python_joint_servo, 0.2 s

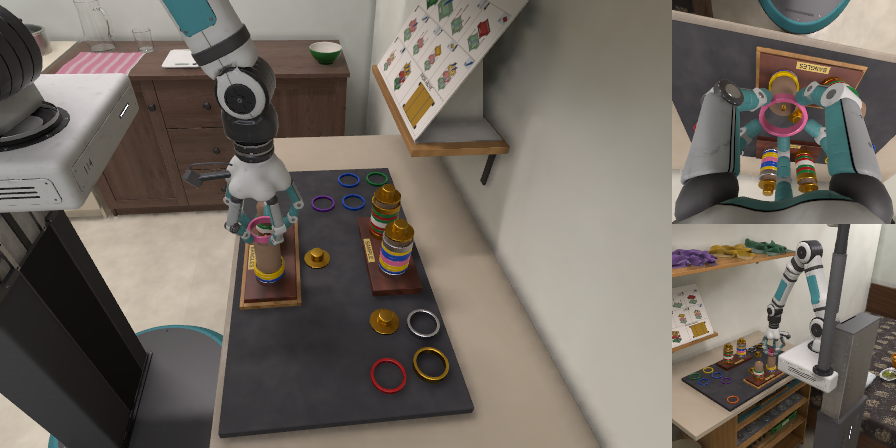R joints 9 19 136 0 25 -54, 414 -55 995, 0 0 -100, 70 71 0, 54, tips 0 -36 146, 33 -11 146, 20 28 147, -21 28 146, -35 -11 146. Torso joints 807. Base. Camera 473 -573 1464, 10 73 -67, 99 -11 3
arm.servo_j([0.156, 0.326, 2.376, -0.001, 0.440, -0.944])
arm.gripper.move(0.054)
arm.move_thumb(0.000, -0.036, 0.146)
arm.move_index(0.033, -0.011, 0.146)
arm.move_middle(0.020, 0.028, 0.147)
arm.move_ring(-0.021, 0.028, 0.146)
arm.move_little(-0.035, -0.011, 0.146)
torso.move(0.807)
base.move(0.000, 0.000, 0.000)

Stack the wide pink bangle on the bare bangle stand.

arm.servo_j([0.152, 0.366, 2.372, -0.002, 0.405, -0.940])
arm.gripper.move(0.040)
arm.move_thumb(0.000, -0.032, 0.145)
arm.move_index(0.028, -0.008, 0.145)
arm.move_middle(0.017, 0.023, 0.145)
arm.move_ring(-0.018, 0.025, 0.144)
arm.move_little(-0.030, -0.010, 0.144)
